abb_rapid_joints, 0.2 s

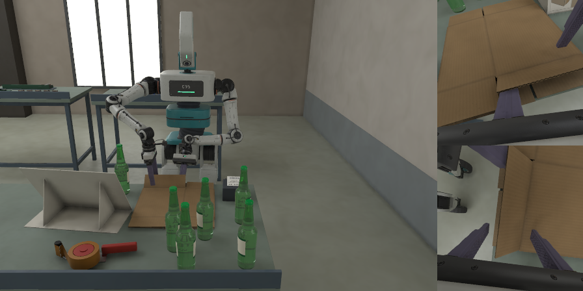R joints 78 31 -104 84 85 -65 -38, 491 -139 791, 0 10 -99, 100 4 0, 96. L joints 22 13 -66 98 -12 -74 65, 477 5 760, 68 -7 -73, -9 -100 1, 0. Torso joints 394. Base. Camera 2156 251 1592, -94 -2 -34, -3 100 1
T_ROB_R: MoveAbsJ [77.8,31.1,-103.5,83.6,85.2,-64.7,-38.4], vmax, fine, tool0;
T_ROB_R: g_MoveTo 96.0;
T_ROB_L: MoveAbsJ [22.3,13.3,-65.8,98.3,-12.4,-74.5,64.7], vmax, fine, tool0;
T_ROB_L: g_MoveTo 0.0;
Set_torso [393.6];
Set_base [0.0,0.0,0.0];

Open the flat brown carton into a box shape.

T_ROB_R: MoveAbsJ [77.8,30.4,-103.0,81.7,86.0,-65.1,-39.9], vmax, fine, tool0;
T_ROB_L: MoveAbsJ [22.4,13.1,-65.7,96.3,-11.4,-73.5,64.5], vmax, fine, tool0;
Set_base [-0.1,0.1,0.0];
